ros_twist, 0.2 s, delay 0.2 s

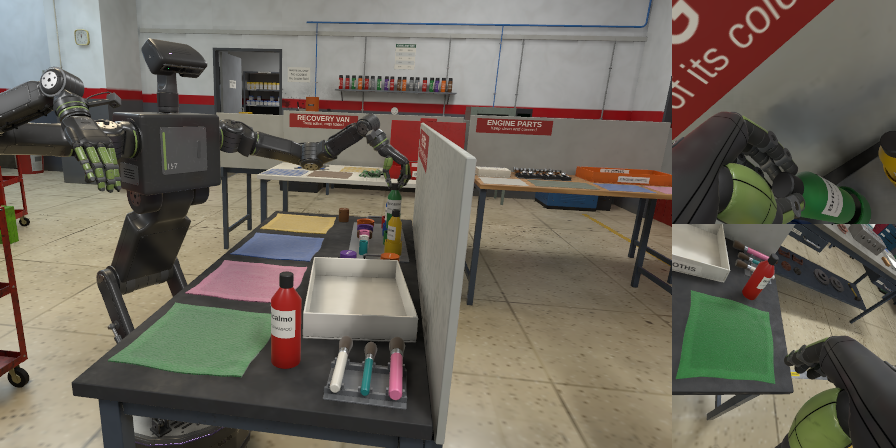R 370 -386 303, 0 0 -100, 100 0 0, 96, tips 15 -12 123, 21 106 124, 4 106 125, -13 107 122, -28 104 102. L 573 505 223, 1 0 -100, -87 -50 -1, 17, tips 15 -29 124, 22 -60 125, 3 -62 125, -12 -56 121, -27 -57 109. Base. Camera 1360 -832 481, -59 76 -25, 78 62 4

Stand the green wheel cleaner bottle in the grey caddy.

right_twist: {linear: {x: 0.000, y: 0.000, z: 0.000}, angular: {x: 0.00, y: 0.00, z: 0.00}}
right_gripper: {position: 0.096}
right_thumb: {thumb_x: 0.000, thumb_y: 0.000, thumb_z: 0.000}
right_index: {index_x: 0.000, index_y: 0.000, index_z: 0.000}
right_middle: {middle_x: 0.000, middle_y: 0.000, middle_z: 0.000}
right_ring: {ring_x: 0.000, ring_y: 0.000, ring_z: 0.000}
right_little: {little_x: 0.000, little_y: 0.000, little_z: 0.000}
left_twist: {linear: {x: 0.002, y: 0.004, z: -0.045}, angular: {x: 0.00, y: 0.00, z: 0.00}}
left_gripper: {position: 0.003}
left_thumb: {thumb_x: 0.000, thumb_y: 0.000, thumb_z: 0.000}
left_index: {index_x: 0.000, index_y: 0.000, index_z: 0.000}
left_middle: {middle_x: 0.000, middle_y: 0.000, middle_z: 0.000}
left_ring: {ring_x: 0.000, ring_y: 0.000, ring_z: 0.000}
left_little: {little_x: 0.000, little_y: 0.000, little_z: 0.000}
cmd_vel: {linear: {x: 0.000, y: 0.000}, angular: {z: 0.00}}
